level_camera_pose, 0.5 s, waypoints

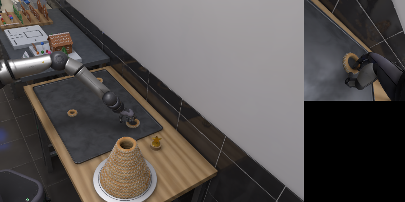R -47 1000 1133, 0 100 0, 98 0 22, 12, tips 15 22 91, 14 57 92, 5 37 62, -9 34 55. Base. Camera 1022, 5 60 80, 100 -9 0
R488750533500600500598500522012t500500500i500500500m500500500r500500500 B500500500

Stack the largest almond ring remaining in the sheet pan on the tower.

R488755534500600500597500523012
